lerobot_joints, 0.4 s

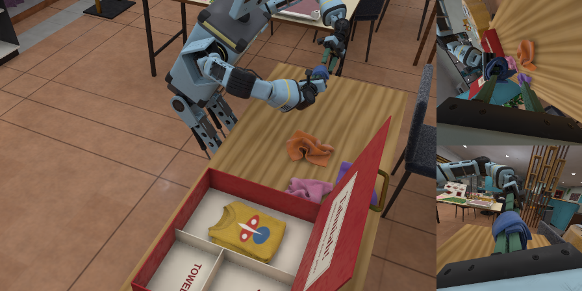R joints 143 43 -133 103 -136 -46 26, 519 -62 1069, 3 100 0, 92 -3 40, 4. L joints 151 34 -129 96 7 40 149, 534 33 1070, -1 -89 -45, 54 37 -76, 52. Torso joints 385. Base. Camera 785 -1650 2056, -32 67 -67, 90 43 0
{"right_j1.pos": 143.1, "right_j2.pos": 42.6, "right_j3.pos": -132.5, "right_j4.pos": 102.5, "right_j5.pos": -135.9, "right_j6.pos": -46.4, "right_j7.pos": 26.0, "right_grip.pos": 3, "left_j1.pos": 151.1, "left_j2.pos": 34.3, "left_j3.pos": -128.6, "left_j4.pos": 96.2, "left_j5.pos": 7.2, "left_j6.pos": 39.7, "left_j7.pos": 149.1, "left_grip.pos": 48, "t1.pos": 384.6, "forward.pos": 0.0, "left.pos": 0.0, "turn_left.pos": 0.0}

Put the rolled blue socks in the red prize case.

{"right_j1.pos": 143.4, "right_j2.pos": 42.7, "right_j3.pos": -132.5, "right_j4.pos": 102.7, "right_j5.pos": -135.9, "right_j6.pos": -46.3, "right_j7.pos": 26.3, "right_grip.pos": 0, "left_j1.pos": 155.2, "left_j2.pos": 30.1, "left_j3.pos": -129.3, "left_j4.pos": 93.8, "left_j5.pos": -3.3, "left_j6.pos": 44.4, "left_j7.pos": 148.4, "left_grip.pos": 58, "t1.pos": 382.8, "forward.pos": 0.0, "left.pos": -0.1, "turn_left.pos": 0.0}
